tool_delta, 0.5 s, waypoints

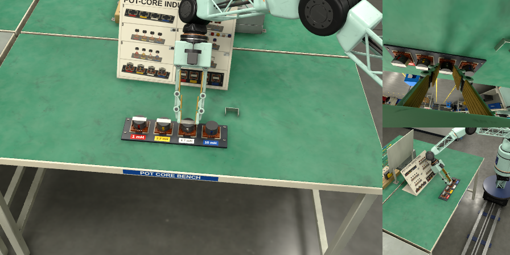R 36 1006 998, -4 78 -63, 100 0 -5, 46. Base. Camera 1065, 3 73 68, 100 -5 0

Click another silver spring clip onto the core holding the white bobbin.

R502500503500499500486 B500500500
